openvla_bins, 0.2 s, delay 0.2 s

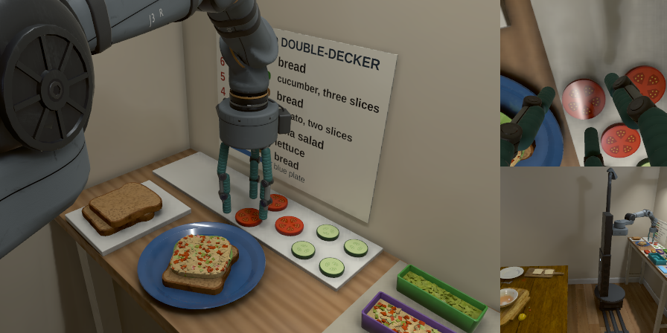R -4 69 825, -1 87 50, 27 -48 84, 64. Camera 507, 1 -87 -49

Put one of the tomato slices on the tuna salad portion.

128 133 130 128 128 128 128
